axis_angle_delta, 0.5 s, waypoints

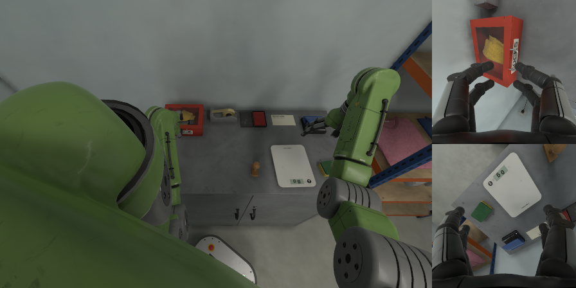R 635 -40 244, 0 0 -100, 0 100 0, 126, tips 18 -74 147, 18 74 147, -18 74 147, -18 -74 147. L 401 503 157, 47 35 -81, -64 -49 -59, 34, tips 18 25 146, 18 -25 147, -18 -25 147, -18 25 147. Base. Head 38 57. Camera 90 44 809, 43 33 -84, 61 -79 0

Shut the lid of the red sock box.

done
